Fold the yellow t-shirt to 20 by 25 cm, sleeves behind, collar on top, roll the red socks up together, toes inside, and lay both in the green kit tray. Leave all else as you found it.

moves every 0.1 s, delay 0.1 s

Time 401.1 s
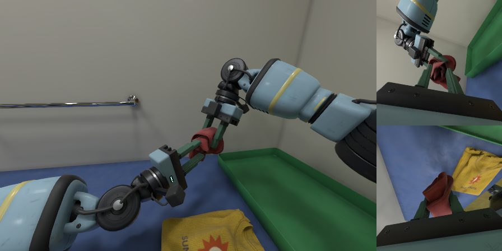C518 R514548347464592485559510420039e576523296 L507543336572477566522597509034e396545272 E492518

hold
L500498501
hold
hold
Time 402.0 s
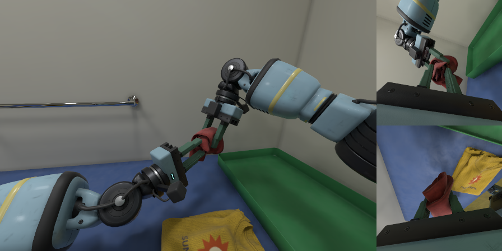C518 R514548347464592485559510420039e576523296 L508542336572477566522597509029e397544272 E492518

L500499501500499500496
L501499502
L501498502500500500496
L502498502
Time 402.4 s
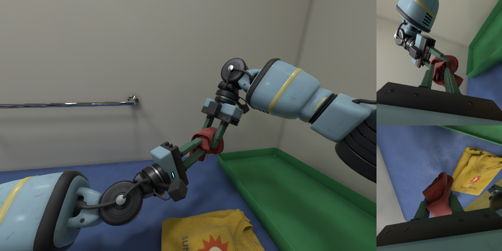C518 R514548347464592485559510420039e576523296 L508542337571477566522597510025e397544273 E492518

L502498503
L503500503
L502500503
L502499502
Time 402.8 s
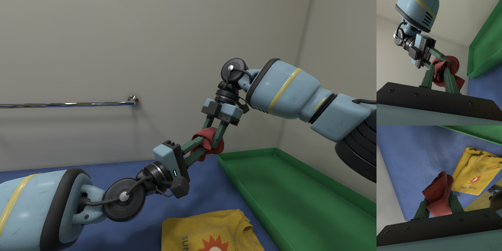C518 R514548347464592485559510420039e576523296 L509541338571477566522597510025e398544273 E492518

L502499502
hold
hold
hold
L500500500500500500489
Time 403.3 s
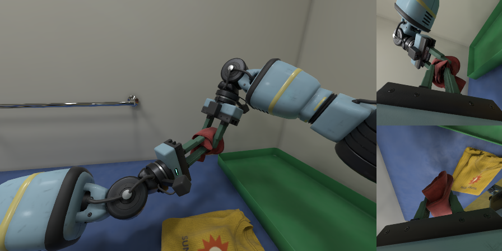C518 R514548347464592485559510420039e576523296 L509541339571477566522597510025e399544274 E492518

L501500501500500500475
hold
hold
hold
